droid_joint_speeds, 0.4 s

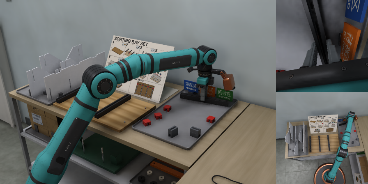R joints 35 32 63 0 85 56, 809 -514 35, 0 0 -100, 100 -1 0, 23. Base. Camera -685 -935 827, 79 42 -44, 45 -89 -5

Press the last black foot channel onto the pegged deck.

[0.00, 0.01, -0.20, 0.00, 0.19, 0.00, 1.00, 0.000, 0.000, 0.000]
